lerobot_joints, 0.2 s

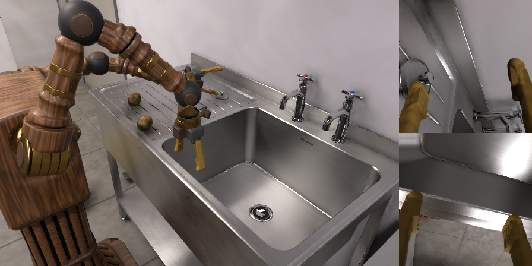R joints 159 0 -18 115 9 -44 -24, 398 -336 334, 0 0 -100, 0 -100 0, 100. L joints 97 5 62 52 8 28 21, 793 15 361, 96 -25 -15, 15 -4 99, 99. Torso joints 299. Camera -10 -939 889, 50 68 -54, 80 -60 0
{"right_j1.pos": 158.5, "right_j2.pos": 0.3, "right_j3.pos": -17.9, "right_j4.pos": 114.7, "right_j5.pos": 9.4, "right_j6.pos": -44.3, "right_j7.pos": -23.5, "right_grip.pos": 100, "left_j1.pos": 97.1, "left_j2.pos": 4.8, "left_j3.pos": 61.6, "left_j4.pos": 51.7, "left_j5.pos": 8.2, "left_j6.pos": 27.6, "left_j7.pos": 20.9, "left_grip.pos": 99, "t1.pos": 299.0}

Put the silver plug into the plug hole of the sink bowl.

{"right_j1.pos": 158.5, "right_j2.pos": 0.3, "right_j3.pos": -17.9, "right_j4.pos": 114.7, "right_j5.pos": 9.4, "right_j6.pos": -44.2, "right_j7.pos": -23.5, "right_grip.pos": 100, "left_j1.pos": 93.7, "left_j2.pos": 2.7, "left_j3.pos": 63.5, "left_j4.pos": 45.6, "left_j5.pos": 2.7, "left_j6.pos": 25.4, "left_j7.pos": 23.5, "left_grip.pos": 99, "t1.pos": 299.0}
